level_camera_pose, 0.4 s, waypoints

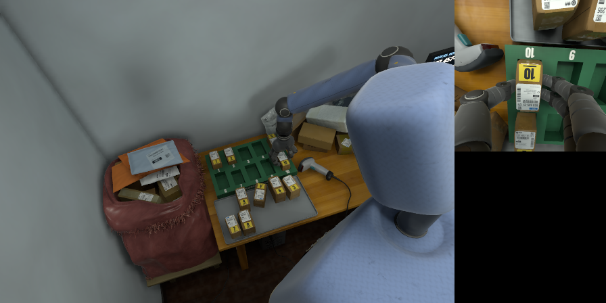R 157 1213 924, 0 100 0, -96 0 -27, 39, tips 0 -35 176, 15 27 178, -15 28 178. Base. Camera 2034, -9 77 64, 99 11 0
R539803481500600500404500473039t500500500i500500500m500500500 B500500500

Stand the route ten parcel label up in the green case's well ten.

R539806481500600500404500473025t500517495i500486496m500488496
